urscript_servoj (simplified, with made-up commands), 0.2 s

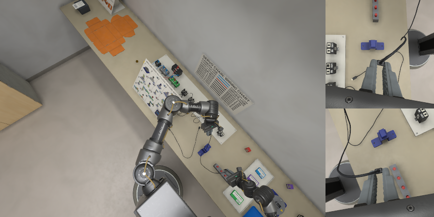R joints 69 35 -76 112 -69 -14 83, 489 -109 1072, 12 46 -88, 97 -26 0, 12. L joints 88 32 -93 82 -70 22 38, 565 161 1124, -13 -45 -88, -96 26 1, 12. Torso joints 929. Base. Camera 120 258 2284, 26 21 -94, 75 -66 6
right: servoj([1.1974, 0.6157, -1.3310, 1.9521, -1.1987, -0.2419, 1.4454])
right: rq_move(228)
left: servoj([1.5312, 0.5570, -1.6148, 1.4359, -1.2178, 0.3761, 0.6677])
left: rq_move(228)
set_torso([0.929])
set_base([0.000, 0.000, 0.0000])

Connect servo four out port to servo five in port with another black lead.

right: servoj([1.1985, 0.6089, -1.3324, 1.9508, -1.2007, -0.2455, 1.4502])
right: rq_move(255)
left: servoj([1.5302, 0.5619, -1.6142, 1.4376, -1.2164, 0.3763, 0.6653])
left: rq_move(255)
set_base([-0.006, 0.000, 0.0828])
